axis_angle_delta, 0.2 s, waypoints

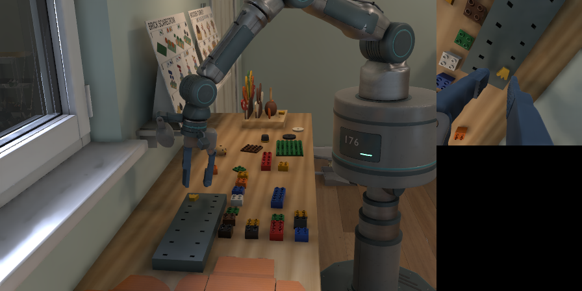R 710 -172 79, 13 -8 -99, 81 -57 15, 39. Base. Camera 1433 775 569, -63 -71 -31, -74 67 -4

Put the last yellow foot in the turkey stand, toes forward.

position: 0.2 -0.2 -0.4; rotation: -0.56 -0.80 0.21 0.3
base: 0.0 0.0 0.0
